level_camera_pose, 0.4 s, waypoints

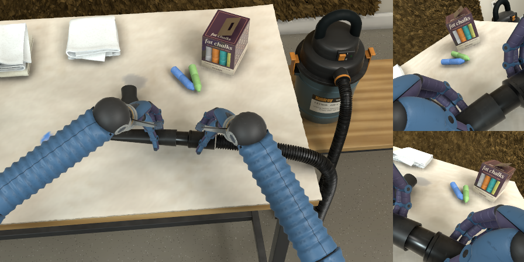R 33 1347 1044, -45 89 4, 10 0 100, 43, tips 16 17 147, 24 75 143, 6 75 142, -10 74 138. L -89 1347 1055, 31 95 -3, -10 0 -99, 39, tips 17 -17 146, 24 -72 142, 6 -71 142, -10 -70 138. Camera 1420, 1 78 63, 100 -1 0
R508837511455589504510500600043t500500500i500500500m500500500r500500500 L478837514531595497490500401039t500500500i500500500m500500500r500500500

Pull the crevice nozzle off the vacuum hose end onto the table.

R509836511455589504510500600028t498534497i497474492m500487496r500492498 L468837515531595497490500400024t500460496i497524493m499512496r500508497
